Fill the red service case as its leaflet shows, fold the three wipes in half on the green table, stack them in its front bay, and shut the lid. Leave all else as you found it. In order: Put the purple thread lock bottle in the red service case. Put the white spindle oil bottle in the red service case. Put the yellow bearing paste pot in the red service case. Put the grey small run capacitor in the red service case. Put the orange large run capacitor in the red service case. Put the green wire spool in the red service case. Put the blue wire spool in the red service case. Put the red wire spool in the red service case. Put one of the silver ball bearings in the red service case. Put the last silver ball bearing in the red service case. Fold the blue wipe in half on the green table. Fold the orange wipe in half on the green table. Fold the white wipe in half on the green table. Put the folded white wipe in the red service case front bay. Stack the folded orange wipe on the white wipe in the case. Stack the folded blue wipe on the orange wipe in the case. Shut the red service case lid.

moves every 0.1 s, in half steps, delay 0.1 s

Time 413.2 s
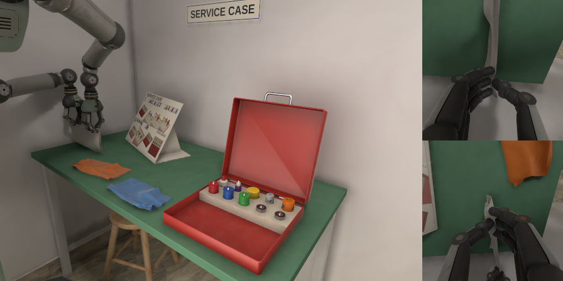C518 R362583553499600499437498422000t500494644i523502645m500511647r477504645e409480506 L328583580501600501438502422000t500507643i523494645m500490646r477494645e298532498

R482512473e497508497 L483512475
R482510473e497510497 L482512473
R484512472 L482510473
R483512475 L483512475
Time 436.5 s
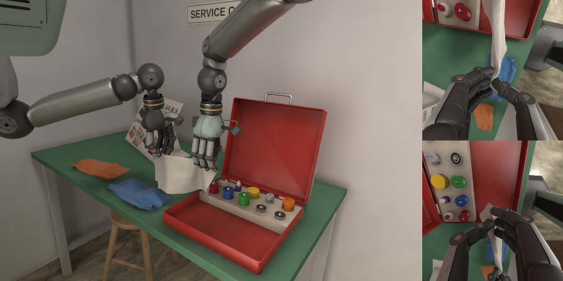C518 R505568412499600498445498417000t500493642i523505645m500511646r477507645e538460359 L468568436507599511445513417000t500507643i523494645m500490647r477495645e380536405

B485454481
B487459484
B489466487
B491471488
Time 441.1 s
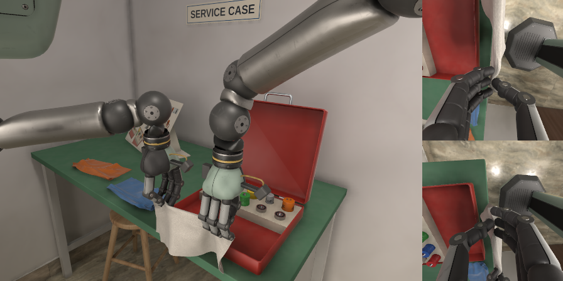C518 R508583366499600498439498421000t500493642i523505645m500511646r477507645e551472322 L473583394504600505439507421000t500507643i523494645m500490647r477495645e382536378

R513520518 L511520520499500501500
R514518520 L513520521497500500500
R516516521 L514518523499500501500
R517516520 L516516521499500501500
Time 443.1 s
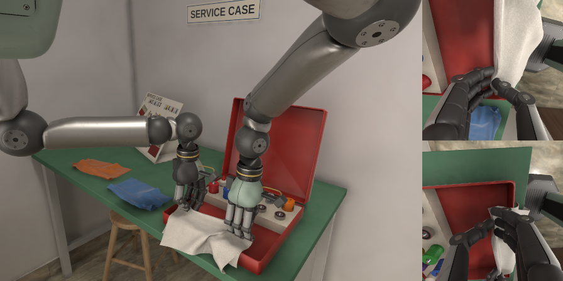C518 R522597385499600499439498420000t500493642i523505645m500511646r477508646e544478332 L487597412501600502439502421000t500507643i523494645m500490646r477495645e400536381

hold
R501500501 L500500503
R504502504 L503502506
R507504510 L506504511
R511508514 L510508515
R514508517 L513510518
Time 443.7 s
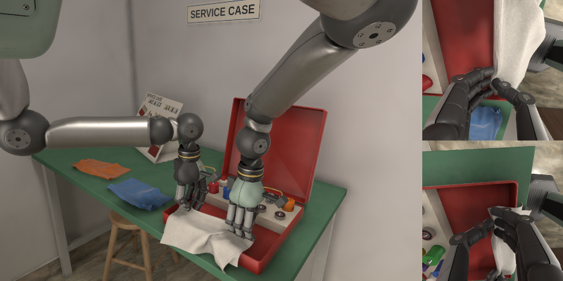C518 R524598387499600499439498420000t500493642i523505645m500511646r477508646e542479334 L488598414501600502439502421000t500507643i523494645m500490647r477495645e403536382

R514508517 L513510518
R516508518 L513508518
R514510520 L511508520
R514510520 L513510521499500499500
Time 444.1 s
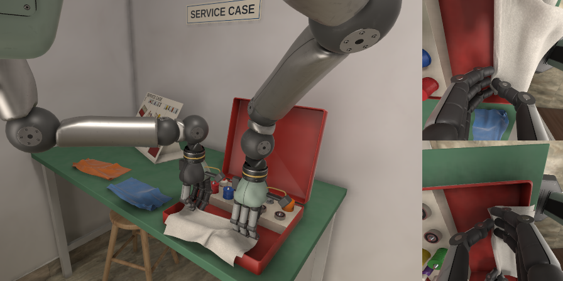C518 R527600390499600498439498421000t500493642i523505645m500511646r477508646e541480336 L491600418501600502439502421000t500507643i523494645m500490647r477495645e406535384

R516508518 L513510518
R514508517 L513510518
R514508517 L513510518
R511510517 L511510517
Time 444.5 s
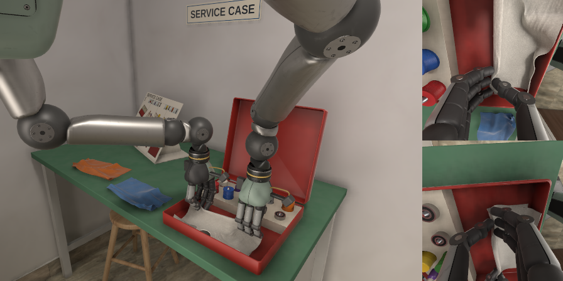C518 R530602395499600498439498421000t500493642i523505645m500511646r477508646e537482340 L495603422502600501439502420000t500507643i523494646m500490647r477495645e410534386

R513510515 L511508517
R511508514 L510510515
R511506514 L510508515
R507504510 L507506510
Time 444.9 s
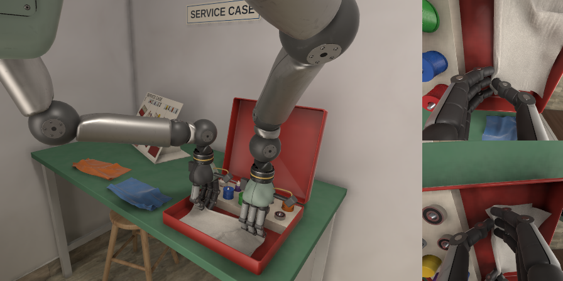C518 R534605399499600498439498421000t500493642i523505645m500511646r477508646e532485344 L498606427501600501439502421000t500507643i523494646m500490647r477495645e415532390

R504502504 L503502506
L499500501
hold
hold
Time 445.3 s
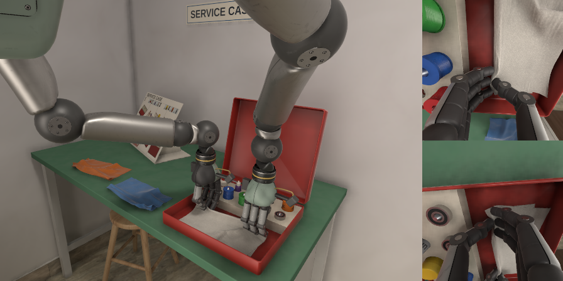C518 R535606401499600498439498420000t500493642i523505645m500511646r477508646e531485345 L499606428502600501439502421000t500507643i523494646m500490647r477495645e416531390

hold
R499500496 L496500499t500496499m500505499
R496500493t500499501i500503500m500498499r500501500 L494500494t500499499i500499500m500503499r500498500
R494498492t500492502i500508501m500503500r500506501 L493498493t500507501i500493501m500498500r500492501
R494496492t500493502i500506501m500501500r500503501 L493498493t500505501i500496501m500500499r500495501
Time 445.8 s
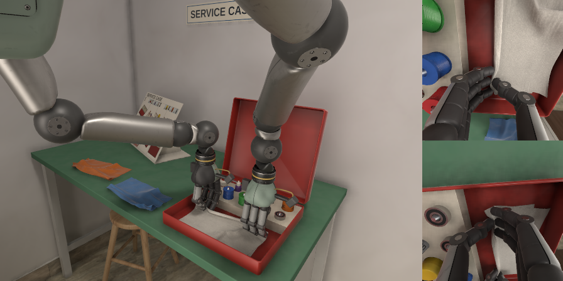C518 R534606400499600498439498421000t500493643i523507645m500511646r477509646e532485344 L498607427502600501439502421000t500508644i523493646m500490647r477494645e415532390

R494498494t500491502i500507501m500505501r500506501 L496498493t500508501i500494501m500496500r500493501
R494498494t500491501i500508500m500507500r500507500 L497496494t500508501i500493500m500493500r500493501
R494494494t500491501i500508500m500508500r500508500 L497494497t500509500i500491500m500491500r500491500
R497490497 L497492497t500507500r500493500
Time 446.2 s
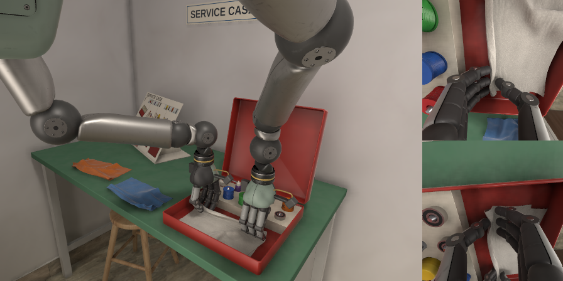C518 R533606399499600499439498421013t500484645i523514646m500515647r477515647e533485344 L498606426502600501439502421010t500515645i523487647m500487646r477487646e415532389

R497490500 L497490497r500496500
R496490499 L497488497
R496486496 L497486497
R497482494 L494482494
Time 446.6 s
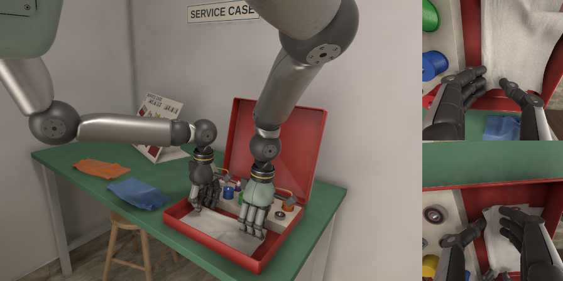C518 R533604399499600499439498420024t500478645i523520646m500520646r477520647e534484343 L497605426502600501439502421023t500521645i523480646m500480646r477480646e414532389

R494482492 L491482489
R489484486t500503500i500499500m500499500r500498500 L490486485t500499500i500501500m500501500r500501500
R479492479t500504500i500496500m500496500r500496500 L486494475500500503500t500496500i500504500m500504500r500504500
R476498473501502499500t500504499i500499500m500499500r500498500 L480498466t500497499i500501500m500501500r500501500
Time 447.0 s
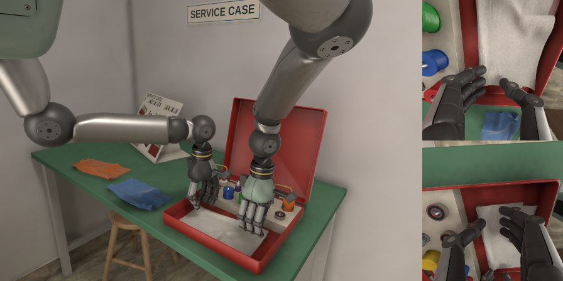C518 R532601397499600499439498420024t500478645i523520646m500520646r477520647e537482341 L496601424502600501439502421024t500522645i523480646m500480646r477480646e412533387

R476502470t500502500r500499500 L479500465499500501500t500499500i500501500
R477504472501500499500m500501500 L477504469r500499500
R483508480t500504499i500498500m500498500r500498500 L484510479499500501500t500498500i500502500m500501500r500502500
R490514487t500501500i500499500m500499500 L490514487t500500501i500501500m500501500r500501500
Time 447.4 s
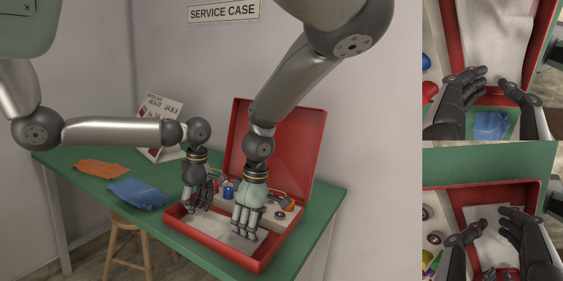C518 R527601391500600500439500421020t500482645i523519646m500519646r477517647e540482336 L492602417500600501439501421020t500519644i523482647m500481646r477482646e407535384

R494516494t500501500i500500501r500499500 L496516493m500499500
R497516497t500499500i500498500m500498500 L499516499t500497499i500502500m500502500r500502500
R499512499i500498500 L499512501t500499500i500501500m500501500r500501500
R497508500 L499508499t500498499m500500501
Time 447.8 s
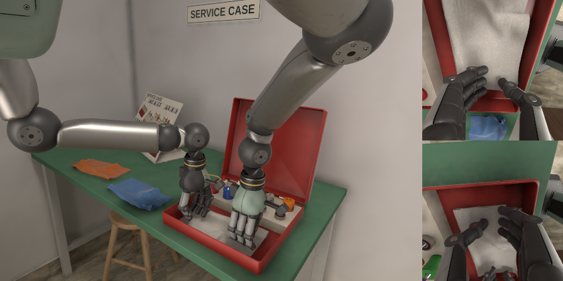C518 R526605390500600500439500421017t500483645i523518647m500517646r477516647e539484336 L491606415500600500439500421019t500519645i523483646m500482646r477483646e406535383

Lt500496499i500502500m500501500r500502500
L499500499t500500501i500500501r500500501
Lt500501501i500499500r500500501
Li500499500m500501500r500499500
hold
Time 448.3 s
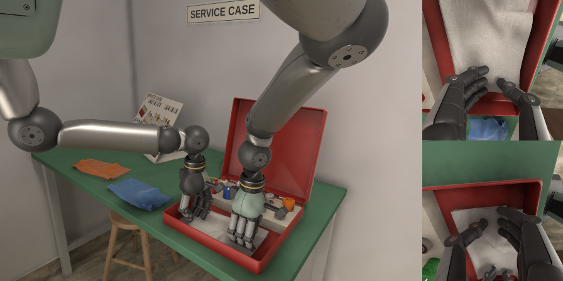C518 R526606390500600500439500421016t500482645i523516647m500516646r477516647e538485336 L491607415500600500439500421016t500517645i523484647m500483646r477484647e407535384

R496502501 L496502501
R492506503 L493506504
R490506504 L492508503
R493504504 L493506501
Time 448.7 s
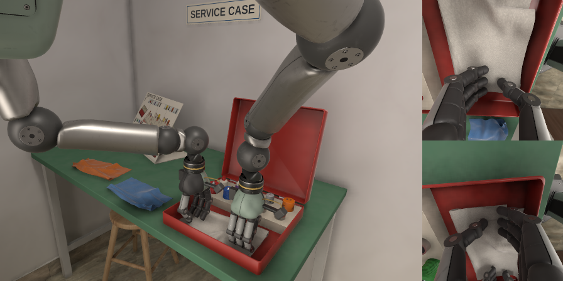C518 R525608390500600500439500421016t500482645i523516647m500516646r477516647e538486336 L490608416500600500439500421016t500517645i523484647m500484646r477484647e406535384

R496504501 L497504500
R499504499 L499504499
hold
hold
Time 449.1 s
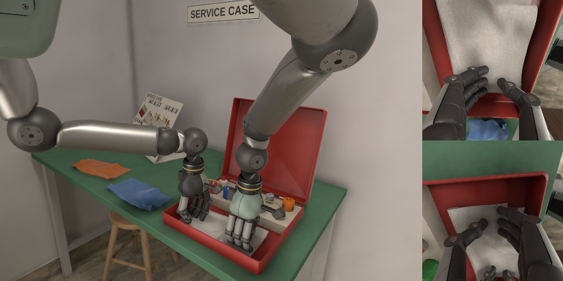C518 R524608391500600500439500421016t500482645i523516646m500516646r477516646e537486337 L490609416500600500439500421016t500517645i523484647m500484646r477484646e406535384

hold
L497502500
R501502501 L500502503
R504502504 L503502506
R507502507 L504502507
R507502507m500501500 L506502508t500500499
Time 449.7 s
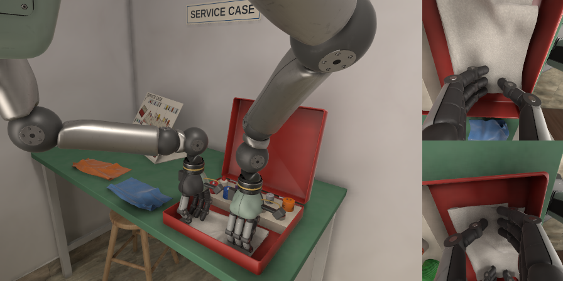C518 R525608391500600499439499421016t500482645i523516646m500516646r477516647e536486338 L490609417500600500439500421016t500518645i523484647m500484646r477484646e407535384

R509502506 L506502508
R509502506 L506500508t500499499
R507502507 L504500507t500499500
R509502508m500500501 L504500507r500498501
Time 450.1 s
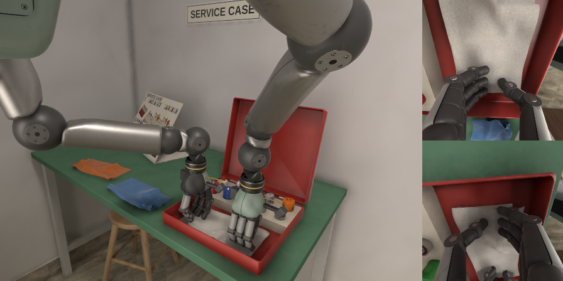C518 R526608393499600499439499421016t500483645i523517646m500517646r477516647e536486339 L491609418500600500439500421016t500518644i523485646m500484646r477485646e409534385

R510502507 L504500507
R509502506 L504500507
R509502506m500499500r500499500 L504500507i500498500
R507502507i500498501 L506500508i500498500r500497501
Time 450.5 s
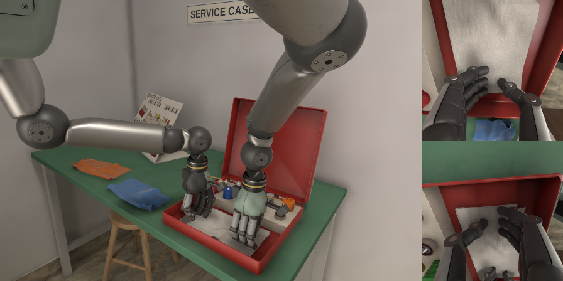C518 R528608394500600499439499421017t500483645i523517647m500517647r477516647e535486340 L492609420500600500439500421015t500518645i523485646m500484646r477485646e410534386

R507502507m500498500 L506500508i500498501
R507502507 L506500506i500498501
L503500503
Ri500496499
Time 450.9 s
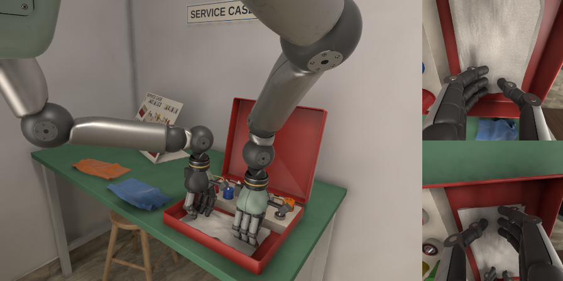C518 R529608396500600499439499421016t500483645i523518648m500516647r477516647e534486341 L494609422500600500439500421015t500518645i523484646m500484646r477485646e412533387

Ri500495499
Rm500500499
Lr500497501
Ri500496499
Lr500497502
R501500499 L500498500
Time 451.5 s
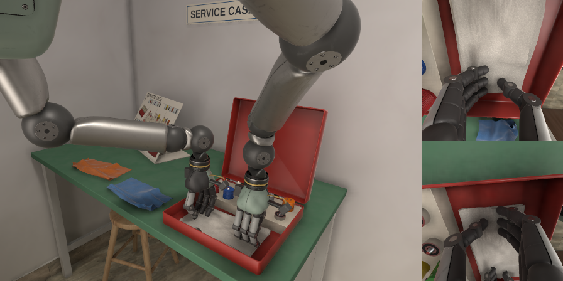C518 R529608396500600499439499421015t500483645i523515647m500515646r477516647e534487341 L494609422500600500439500421015t500518645i523484646m500484646r477484646e412533387

R501492499 L500492500i500498501
R500482500i500499499r500501500e507484501 L500484500i500499500r500497501
R500470500i500502500 L499474499i500501500r500499500
R499462499 L497464497r500501499
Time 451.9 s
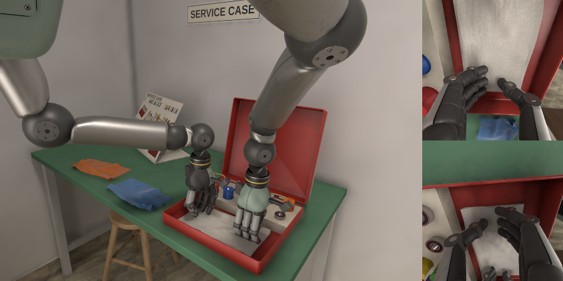C518 R530606396500600500439500421015t500483645i523513646m500516646r477516647e535485341 L494606422500600500439500421015t500517645i523483647m500484646r477482648e412533387

R497460497i500503501 L497460497
R493460496 L494462497r500502499
R483468497 L487468499
R469478495500502500500t500496500i500504500m500504500r500503500 L476474499500502500500t500503500i500497499m500496500r500497499
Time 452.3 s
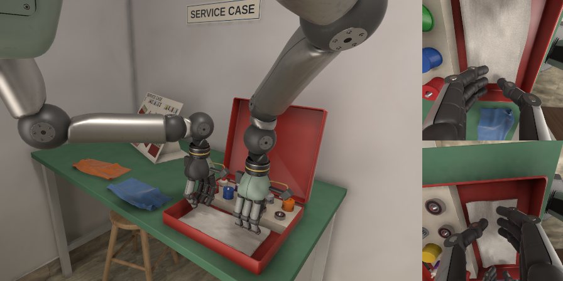C518 R529597396500600500439500421015t500483645i523516647m500516646r477516647e539479339 L494598422500600500439500421015t500517645i523484647m500484646r477484647e410534386

R453488490499504501500t500493500i500507500m500507500r500506500 L460484497500504500500t500507500i500493500m500493500r500493500
R443492489499506501500t500491500i500509500m500509500r500508500 L449492498501506499500t500509500i500492500m500491500r500491500
R438494489499506501500 L442496496501506499500m500494500r500494500
R439496488499504501500 L441496495500506500500
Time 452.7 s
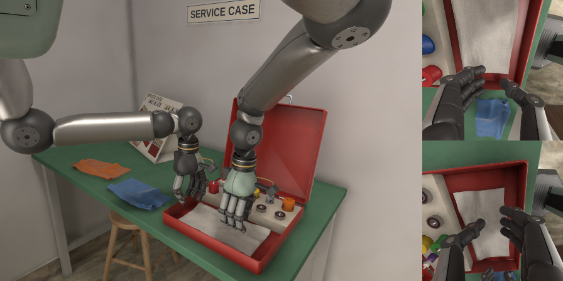C518 R519595394499600499436499423029t500476645i523523647m500523646r477523647e540479338 L485595422501600501437501423029t500524645i523477647m500477646r477477647e403535383

R439498488499504501500 L441496498500504500500
R442498488499504501500 L443496498501504499500i500499500
R443496489499504501500 L445496496501504499500
R450496490499504501500 L453496496500504500500
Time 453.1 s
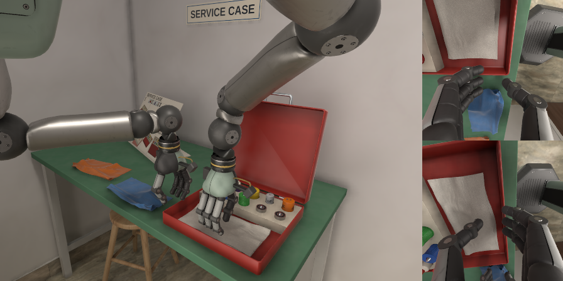C518 R505594391498600498434497425034t500473645i523525647m500525646r477525647e537482340 L471595421502600501434502425033t500527645i523475647m500475646r477475646e390537376

R460498492500504500500 L465498496501504501500
R477500495 L480498497
hold
R499498499 L499498499
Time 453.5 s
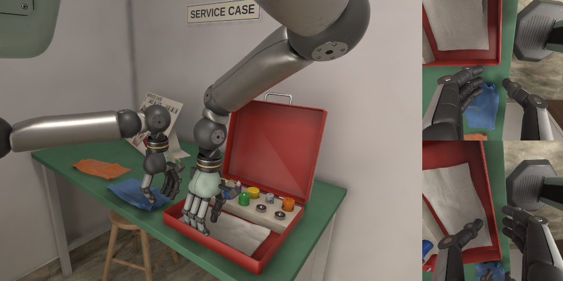C518 R499594390498600498432498426034t500473645i523525647m500525646r477525647e536483341 L465594421501600502432502426033t500527645i523475647m500475646r477475646e386537374

hold
hold
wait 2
L500500497
hold
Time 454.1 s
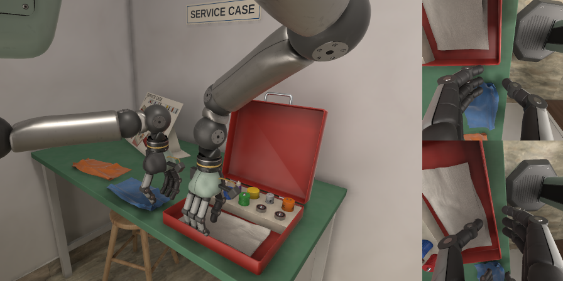C518 R499594390498600498432497426034t500473645i523525647m500525646r477525647e536483341 L466594421501600502432502426033t500527645i523475647m500475646r477475646e386537374

hold
hold
B500504501
B500511503
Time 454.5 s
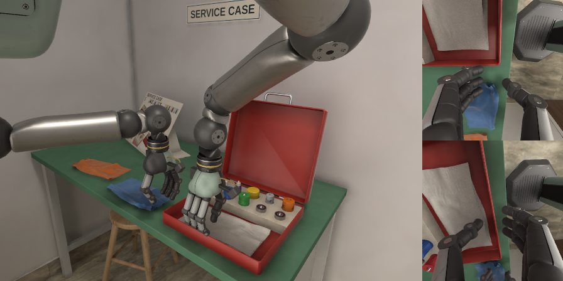C518 R499594391498600498433497426034t500473645i523525647m500525646r477525647e536483341 L465595421501600502432502426033t500527645i523475647m500475646r477475646e386537374

L497498500 B501520505
B501529508
L493500504499500499500 B501538510
B501544512
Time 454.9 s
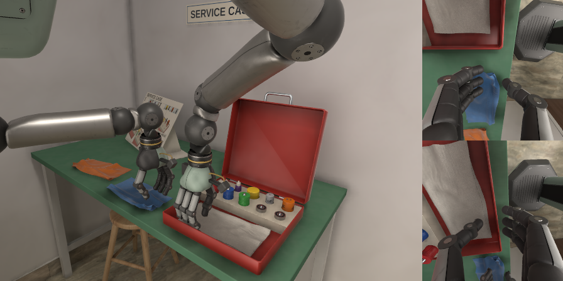C518 R491594399498600498434497425034t500473645i523525647m500525646r477525647e530483349 L457594428501600502434502425033t500527645i523475647m500475646r477475646e380537379

B502550514
B502556515
B501560516
B501563517
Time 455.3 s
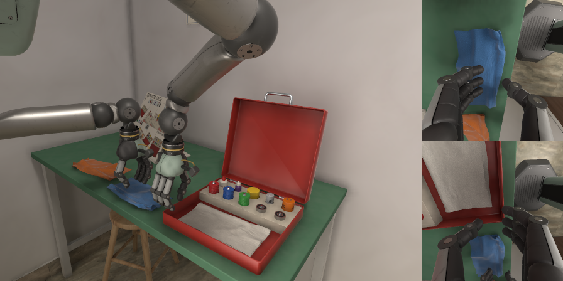C518 R472594419498600498437497422034t500473645i523525647m500525646r477525647e514483369 L437594447501600502437502422033t500527645i523475647m500475646r477475646e363537393

B502565518
B502567518
B501567518
B501567518
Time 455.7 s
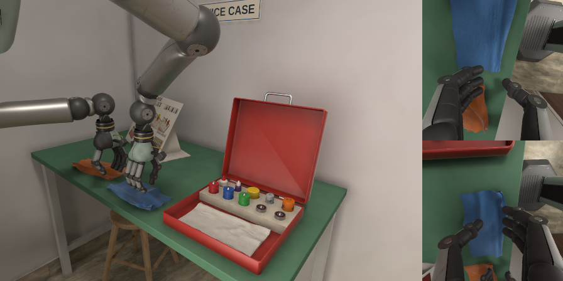C518 R446594443498600498442497419034t500473645i523525647m500525646r477525647e491483395 L409595469501600502442502419033t500527645i523475647m500475646r477475646e339537411

L499498498 B501564518
B501562517
B502558516
B502551514
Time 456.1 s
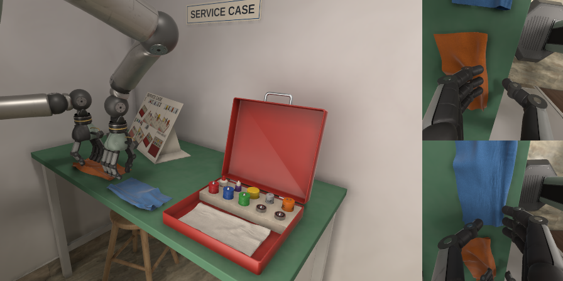C518 R419594465499600498446497416034t500473645i523525647m500525646r477525647e467483419 L381595489501600502446502416033t500527645i523475647m500475646r477475646e314537427

B501545513
B501538510
B501531508
B501522506
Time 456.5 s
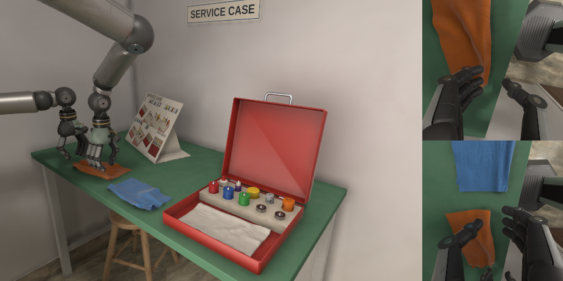C518 R400594480499600498449497414034t500473645i523525647m500525646r477525647e447483439 L361594502501600502449502414033t500527645i523475647m500475646r477475646e294537440

B500513504
B500506502
hold
hold
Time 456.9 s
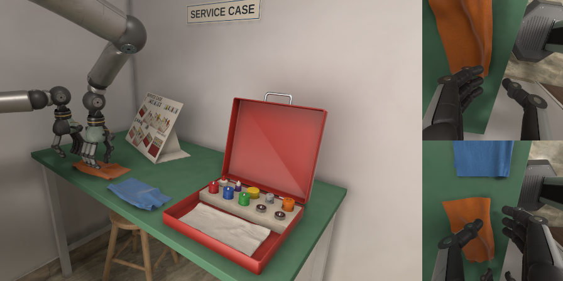C518 R396594482499600498450497413034t500473645i523525647m500525646r477525647e443483442 L357594504501600502450502413033t500527645i523475647m500475646r477475646e290537441

hold
hold
hold
hold
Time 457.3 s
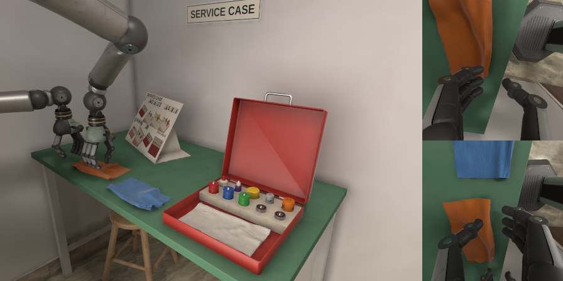C518 R397594482499600498450497413034t500473645i523525647m500525646r477525647e443483442 L358594504501600502450502414033t500527645i523475647m500475646r477475646e290537441

hold
hold
hold
hold
